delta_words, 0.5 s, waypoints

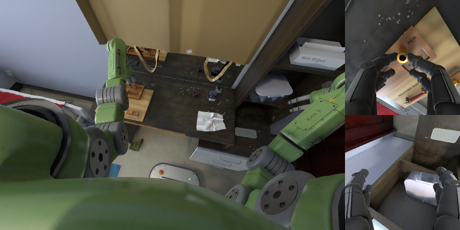R 596 477 293, 46 84 29, -88 46 9, 126, tips 18 -74 147, 18 74 147, -18 74 147, -18 -74 147. L -273 679 580, 0 100 0, 53 0 -85, 13, tips 19 14 147, 18 -15 148, -18 -23 146, -18 23 146. Base. Camera 771, 0 89 45, 100 0 0

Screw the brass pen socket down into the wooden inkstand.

R right 0 tipleft 1 L away 20 cw 65 close 13t500486494i500517493m500499500r500500500 B501501500
